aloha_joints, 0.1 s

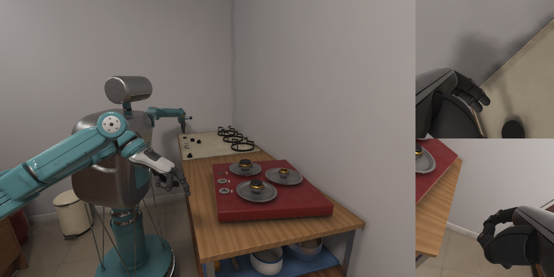R joints 124 102 -81 130 -97 85 -144, 400 -438 235, 1 0 -100, 99 -17 1, 0, tips 32 78 95, 29 110 121, 5 40 64. L joints 99 106 -98 58 63 -63 68, 197 869 72, 0 0 -100, 25 -97 0, 56, tips 15 -11 124, 21 -82 126, 4 -82 125. Torso joints 194. Base. Camera 565 -894 529, -8 95 -29, 100 6 -5
[1.732, 1.845, -1.708, 1.015, 1.100, -1.095, 1.182, 0.58, 0.015, -0.011, 0.124, 0.021, -0.082, 0.126, 0.004, -0.082, 0.125, 2.165, 1.782, -1.411, 2.263, -1.691, 1.490, -2.513, 0.00, 0.032, 0.078, 0.095, 0.029, 0.110, 0.121, 0.005, 0.040, 0.064, 0.194, 0.000, 0.000, 0.000]

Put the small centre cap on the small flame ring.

[1.734, 1.844, -1.709, 1.010, 1.104, -1.091, 1.178, 0.58, 0.015, -0.011, 0.124, 0.021, -0.082, 0.126, 0.004, -0.082, 0.125, 2.167, 1.783, -1.407, 2.267, -1.688, 1.495, -2.510, 0.00, 0.032, 0.078, 0.095, 0.029, 0.110, 0.121, 0.005, 0.040, 0.064, 0.194, 0.002, -0.001, -0.001]
